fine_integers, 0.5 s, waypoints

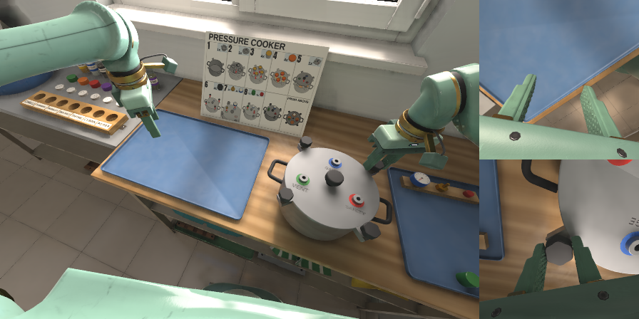R 475 -297 920, 1 0 -100, -19 98 0, 32. L 485 281 973, 1 -1 -100, -90 -44 -1, 56. Base. Head 8 54. Camera 158 11 1316, 58 8 -81, 14 -99 0
47544,-29689,91971,-3013,31200,44,3153,48479,28102,97348,26600,-16680,242,5611,0,0,0,1405,9438

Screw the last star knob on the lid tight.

47523,-29819,91966,-9524,29875,215,4453,48480,28042,97365,26605,-16684,235,5611,2,-13,-4,1402,9437
